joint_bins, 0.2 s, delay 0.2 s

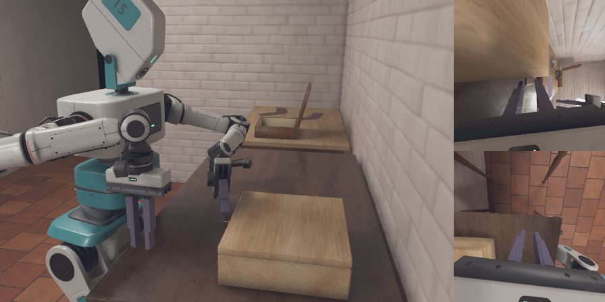R joints 118 77 -104 113 -79 99 121, 380 -380 976, 0 0 -100, -100 -9 0, 22. L joints 70 36 -89 119 -149 31 135, 457 -97 932, 41 -81 -42, 21 -36 91, 27. Torso joints 320. Base. Camera 859 -1064 1416, -37 89 -28, 92 38 0

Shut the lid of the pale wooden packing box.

127 128 127 128 127 127 128 44 119 133 137 145 125 142 128 84 129 128 128 128
